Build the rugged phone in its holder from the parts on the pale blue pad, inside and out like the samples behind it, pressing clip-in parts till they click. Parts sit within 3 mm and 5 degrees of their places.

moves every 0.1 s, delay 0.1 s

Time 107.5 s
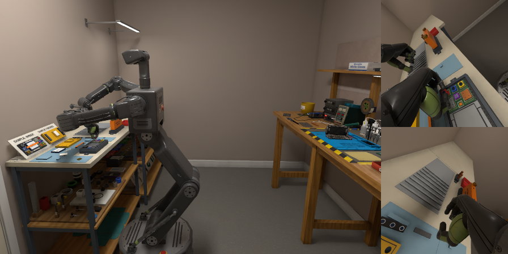C515 R315614676500600499505501600011t518528606i517565608m507543574r490540566l479539560e361537702 L338624634500600500497500400003t517467607i518442608m507455563r490457556l478458551e349570535

L501501499
hold
hold
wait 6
L501500498
L501501498
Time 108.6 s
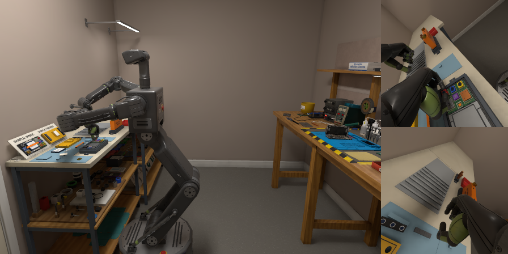C515 R315614675500600499505501600011t518528606i517565608m507543574r490540566l479539560e361537702 L338625634500600499497499400003t517467607i518442608m507455563r490457556l478458551e349571536

L501502498
L501502499
L501502499
L501501500t500496497i501505497
Lt500499499i500502499
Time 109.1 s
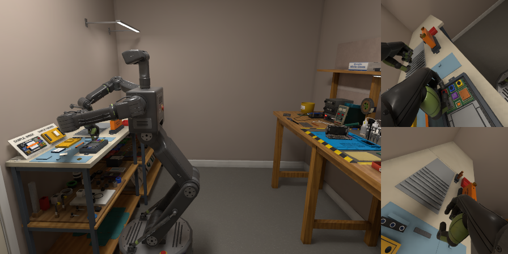C515 R315614675500600499505501600011t518528606i517565608m507543574r490540566l479539560e361537702 L338627633500600500497500400003t517466607i518442608m507455563r490457556l478458551e349572535

Lt500501500i500499500
Lt500504501i499497500
Lt500505502i499496500
Lt500502500i499496500m500500502r500501501l500501501
Lm500501503r500501502
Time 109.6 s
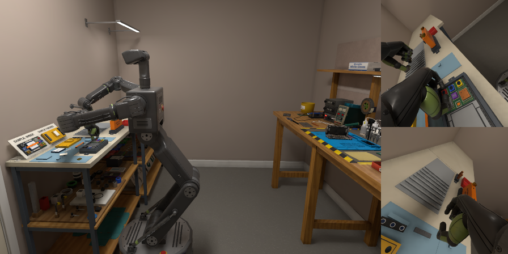C515 R315614675500600499505501600011t518528606i517565608m507543574r490540566l479539560e361537702 L338627633500600500497500400007t517469607i518439608m507455563r490457556l478458551e349572535

hold
Ll500500501
L501498499r500500501
hold
Lm500500502r500500502l501500502
L501498499i500500499m500500505r500502503l501502503
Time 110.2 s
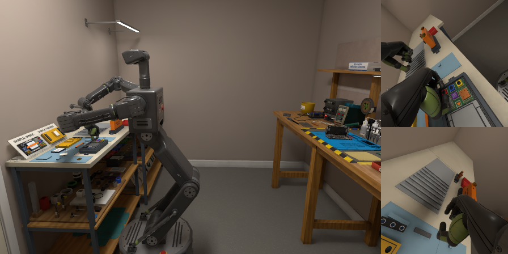C515 R315614675500600499505501600011t518528606i517565608m507543574r490540566l479539560e361537702 L338626633500600499497499400008t517470607i518437608m507456566r490459558l478459552e349572535

Lm500500506r500502504l500501502
Lm500500505r500502503l501502503
Lm499500503r500500502l501501503
Lt500499500m499500502r500500502
Lr500500502l500500502
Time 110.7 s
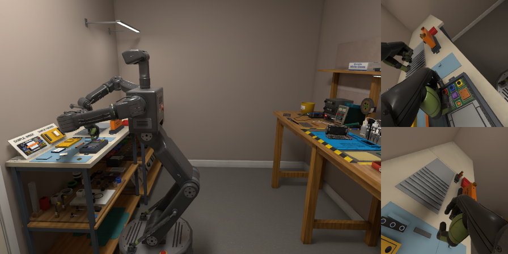C515 R315614675500600499505501600011t518528606i517565608m507543574r490540566l479539560e361537702 L338626633500600499497499400008t517470607i518437608m507457573r490461563l479461556e349572535

L501496500m500500501r500500502
L501494501l500500501
L501494507502501500500r500499501l500500501e498497506
L501496513504501499500r500499501
L501499510
L501501503
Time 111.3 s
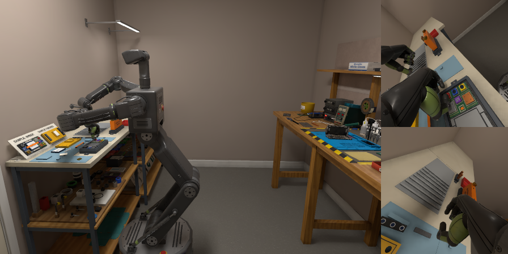C515 R315614675500600499505501600011t518528606i517565608m507543574r490540566l479539560e361536702 L338624637500600502496502400007t517469607i518437608m506457574r490460565l479462559e348571537

L501503499
L501505498
L501505498
L501506498
L501508498t500502501
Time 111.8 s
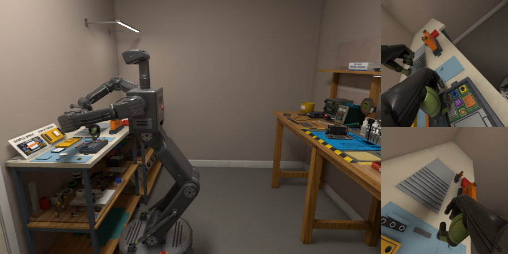C515 R315613675500600499505501600011t518528606i517565608m507543574r490540566l479539560e361536702 L338626637501600503496503400006t517468605i518437608m506457574r490460566l479461559e348572538

L501509498
R500499500 L501510498t501503503
L501511498
L501511498
L501511498t501504505
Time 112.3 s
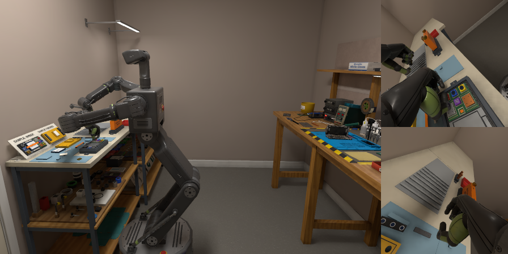C515 R315613675500600499505501600011t518528606i517565608m507543574r490540566l479539560e361537702 L337627637500600503496503400005t517467602i518437608m506457574r490460566l479461559e348573538

Lt501505506
Lt501506507
hold
Lt501507508
hold
L502506500t500508508
L502502501t500508509
L502498500t500509508
L501494497500499500500t501509506i500498500
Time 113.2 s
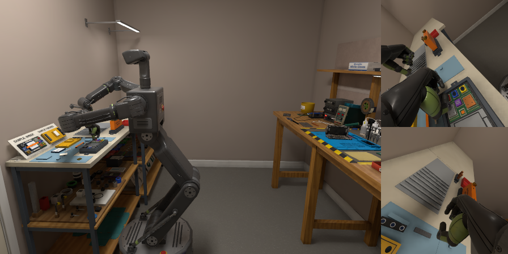C515 R315613675500600499505501600011t518528606i517565608m507543574r490540566l479539560e360537702 L337626638500600503496503400006t517468606i518437608m506457574r490460566l479461559e348572538

L501491491501496500500t501509504
L502489482501492500500
L503489467500484500500t500498497
L503490454500477499500t499494495e515488453
L503493444500472499500t499494495
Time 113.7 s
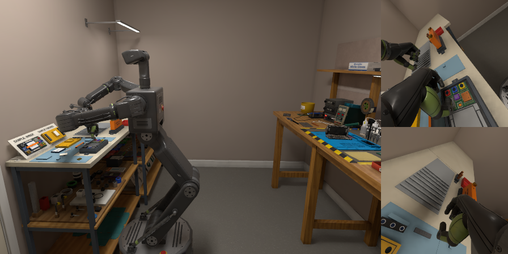C515 R315614676500600499505501600011t518528606i517565608m507543574r490540566l479539560e361536702 L338622633500600503505503400017t518478612i518435608m506457574r490460566l479461559e350569529

L503497440499470499500
L503500439499469499500t500498498
L503502439499469499500t500499499
L503505440498469499500
L503508441498469499500e538500465
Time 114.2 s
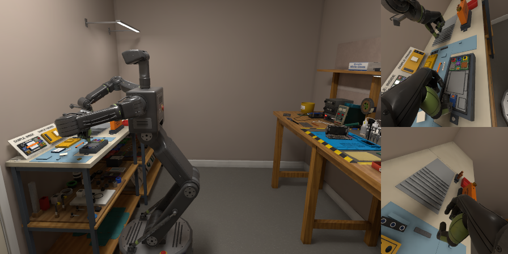C515 R315613675500600499505501600011t518528606i517565608m507543574r490540566l479539560e361536702 L339620598500600503561502421010t517471606i518435608m506457574r490460566l479461559e367568501

L502512441498470499500e539499469
L502516445498472499500e536501476
L502518460498479499500
L502518476499487500500
L501514489499494500500
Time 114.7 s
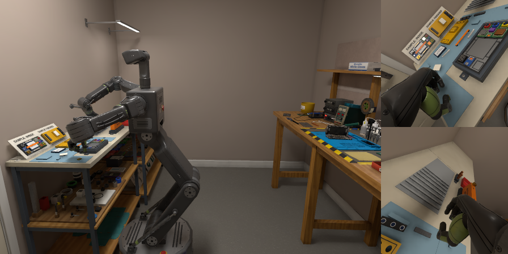C515 R315613675500600499505501600011t518528606i517565608m507543574r490540566l479539560e361537702 L340628569500600500592500462010t517471606i518435608m506457574r490460566l479461559e387569486

L500508497499498500500
hold
hold
L501499501500500500500
hold
hold
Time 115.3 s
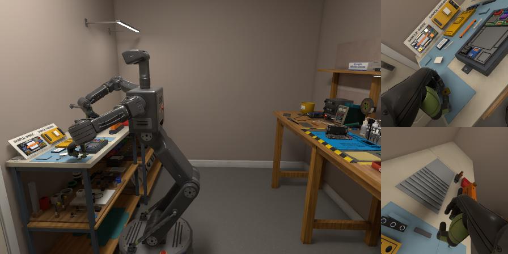C515 R315613675500600499505501600011t518528606i517565608m507543574r490540566l479539560e361537702 L340632566500600499594499467010t517471606i518435608m506457574r490460566l479461559e388570486

hold
hold
L501499501
hold
L501499501
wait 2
R499495494500496500500t499494500i499506500 L500501501500501500500
R496490485500491500500t498486503i498515502 L499502501
R491490470500484500500t498486503 L499503500500501500500
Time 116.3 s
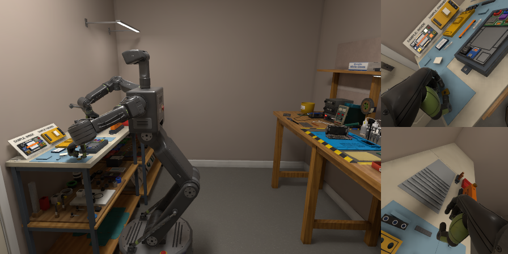C515 R315613674500600499503501600013t517527606i517566608m507543574r490540566l479539560e360536702 L340632566501600500594499466010t517471606i518435608m506457574r490460566l479461559e388570486

R487493457500477500500 L500503499t500496500i500505500
R484496448500471500500
R483499445500469500500e489497468 Lt500496500i500505500
R483502444499468501500e490499468 L502499501i501505500
R482504444499468501500 Lt500498500i501505500
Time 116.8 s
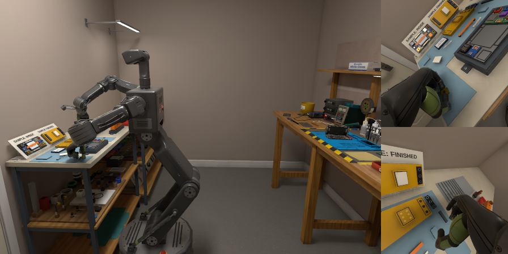C515 R307610651501600500459500591033t516514609i515580610m507543574r490540566l479539560e355534688 L339634566501600500594499466004t517468606i518439608m506457574r490460566l479461559e388571486

R482506445499468500500 Lt500502500i500501500
R483509445499468500500 Lt500499498i500502498m500500499r500500499l500499500
R483512446499469501500 Lt501496497i501504497m500500497r500500497l501499498
R483515447499470501500 Lt501493497i501507497
R484521449499471501500 Lm500500497r500500497l501499497
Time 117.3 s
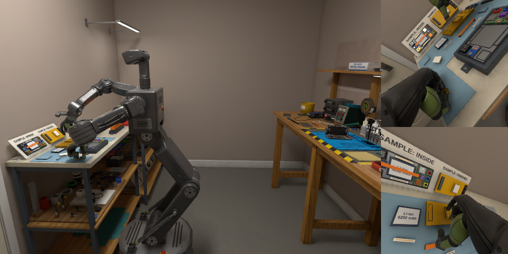C515 R297615620501600499415501552033t515514609i515580610m507543574r490540566l479539560e351539672 L339634566501600500594499466004t517468606i518441608m506457573r490460565l479461559e388571486

R486526454499473501500 Lm500500497r500500497
R490526469500481500500 Lm500500497l500500498
R495523484500490500500e498528492 Lm500500497r500500497l500500498
R498516494499496501500e498525499
R500509500e499515501 Lm500500497r500500497l500499498
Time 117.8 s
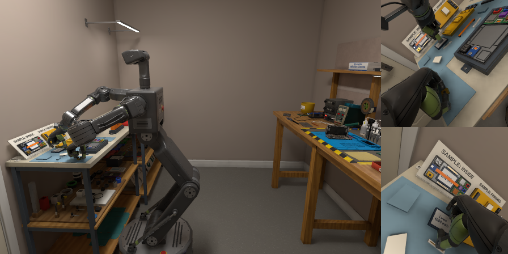C515 R291628598501600500401501514033t515514609i515580610m507543574r490540566l479539560e348552660 L339634566501600500594499466004t518468607i518441609m506457568r490460560l479460555e388571486

Re500505501
R501500501 Lm500500497r500499498l500499498
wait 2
Lt500494497m500499499r499499499l500499499
hold
R501498501500499500500
Li502507496m500499499r500499499
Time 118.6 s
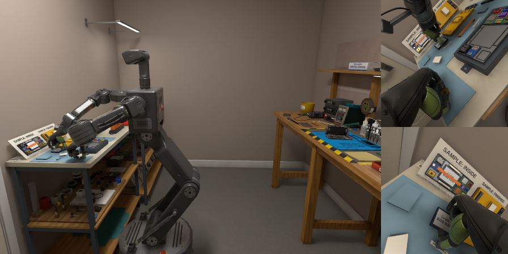C515 R291630598501600499401501513033t515514609i515580610m507543574r490540566l479539560e348555661 L339634566501600500594499466004t518467607i518441609m506456563r490458557l478458552e388571486

hold
R501499501
hold
R501499502
hold
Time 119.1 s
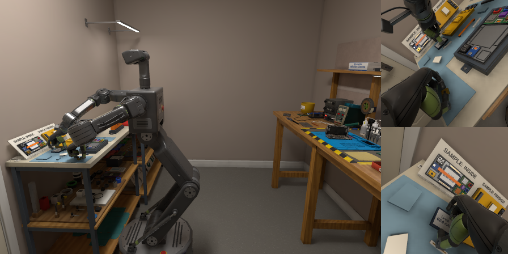C515 R291630598501600499401501512033t515514609i515580610m507543574r490540566l479539560e348555661 L339634566501600500594499466004t518467607i519441608m506455562r490458556l478458551e388571486

hold
hold
L501496501
L501493501
L501486504500499500500
L503481510500497500500
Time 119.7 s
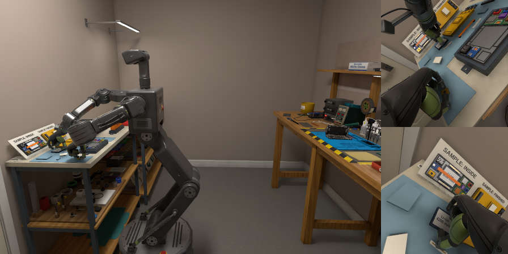C515 R291630598501600499401501513033t515514609i515580610m507543574r490540566l479539560e348555661 L340633566501600500594499466004t518467607i519441608m506455562r490458556l478458551e388570486

L508478526500493500500
L512479542499489500500e451506535
L514485553499486500500
L515493556499485500500
L514501546500488500500
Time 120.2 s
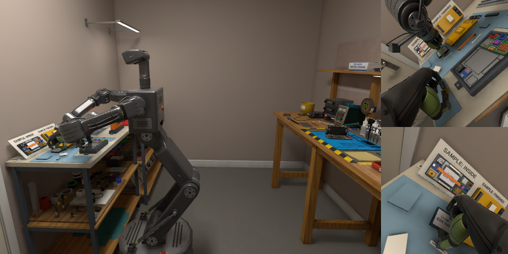C515 R291630598501600499401501513033t515514609i515580610m507543574r490540566l479539560e348555661 L344623582501600500598499481004t518467607i519441608m506455562r490458556l478458551e369573500

L510505532500491501500
L507506517
L504504507500498500500
hold
L501501501
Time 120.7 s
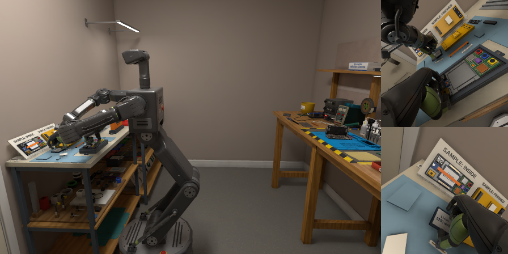C515 R291630599501600499401501513033t515514609i515580610m507543574r490540566l479539560e348555661 L348625597500600499600500495004t518467607i519441608m506455562r490458556l478458551e357581521

L500500501
hold
hold
R501499501
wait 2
L502500501
L502501501500501500500
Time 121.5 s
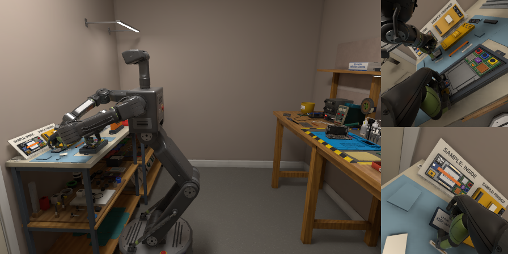C515 R291630598501600499401501513033t515514609i515580610m507543574r490540566l479539560e348555661 L348625597500600500600500495004t518467607i519441608m506455562r490458556l478458551e357581521

L502502501
L501503500
L501503500
L501502501t500495498i500505497
Lt500499499i500502499
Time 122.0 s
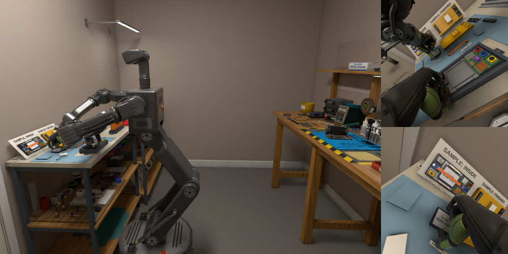C515 R290630598501600499401501513033t515514609i515580610m507543574r490540566l479539560e348555661 L348627597500600500600500494004t518467607i519441608m506455562r490458556l478458551e357582521

L501500501t500501500i500499500
Lt500504501i500497500e499497501
Lt500505501i500496500
Lt500502500
Li499497500m500501504r500501502l500502502
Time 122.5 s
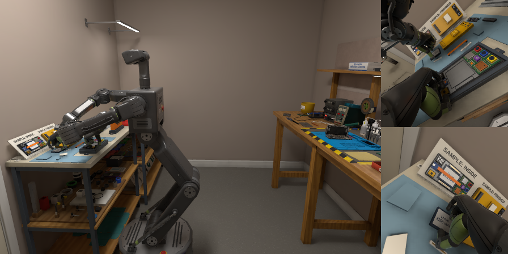C515 R290630599501600499401501513033t515514609i515580610m507543574r490540566l479539560e348555661 L348627597501600500600499494009t517471607i519438608m506455562r490458556l478458551e357582521

hold
hold
L501498501m500500503r500500502l501500502
L501497501m500500505r500502503l501501503
L501495500m500500505r500502503l501502503
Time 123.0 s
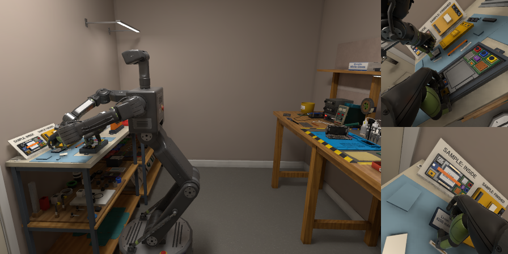C515 R290630599501600499401501513033t515514609i515580610m507543574r490540566l479539560e348555661 L348627597501600500600499494010t517471607i518436608m506456567r490459558l478460553e357582521

L501494500m500500505r500502503l501502503
L501495501i500501500r500500502
Lm500500502r500500502l500500502
Lm500500502r500500502
Lr500500502
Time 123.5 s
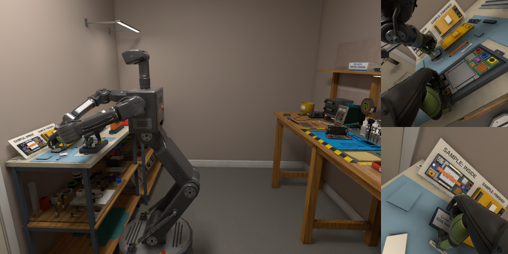C515 R290630598501600499401501513033t515514609i515580610m507543574r490540566l479539560e348555661 L348626597500600500600500494009t517471607i518436608m506456573r490461562l479462557e357581521

Lm500500501r500500502l500500501
hold
L501498500t500501500i500499500r500499501l500499501
R501501501 L501491499r500499501
R502504501 L500482496
R502505501500500501500 L497472485
R501504501t501505497i501495498 L495465473
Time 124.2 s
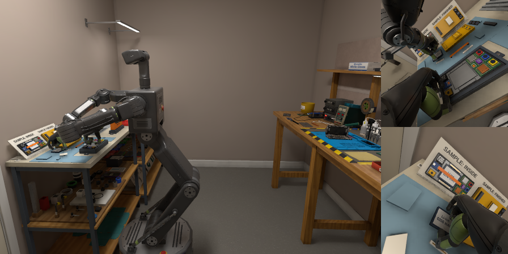C515 R290631599501600499401501513033t515514609i515580610m507543574r490540566l479539560e348556661 L348623597501600500600499494010t517471607i518436608m506456574r490460566l478461559e357579520

L493465461e522470457
Rt500500499 L492468453
Rt499503501i500496500m500500499l500500499 L491473449
Rm500500497r500500498l500500498 L490477447499499500500
Rt500505499i500497499 L491482446
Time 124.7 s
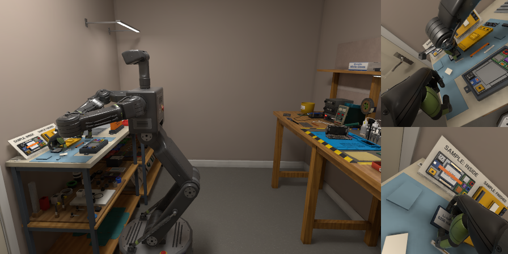C515 R290632599500600499401500513031t516515608i516578608m507543574r490540566l479539560e348556661 L343605574501600500600499494010t517471607i518435608m506456574r490460566l478461559e372565496

Rm500500497r500500497l500500498 L491486448500500500500
Rr500501498 L493492458
Ri500495499m500500498r500501498l501500498 L495497470
Rt500505499i501494498m500500498r500501498l501501498 L497501484
L499503494
